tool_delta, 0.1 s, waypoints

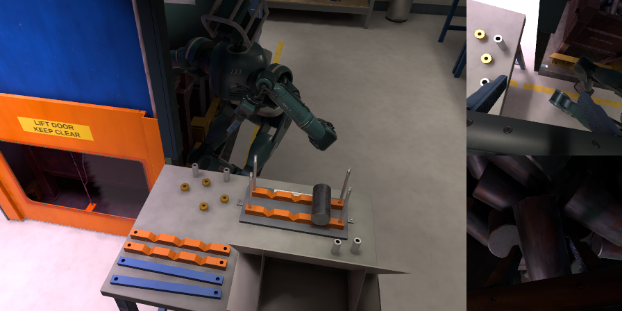R -646 1224 1605, 30 85 43, -95 29 10, 73. L -2 820 1103, -52 85 11, 21 0 98, 110. Base. Camera 1725, 0 67 74, 100 1 0

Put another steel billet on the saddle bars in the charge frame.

R500500507499499499500 L501500499 B500500500
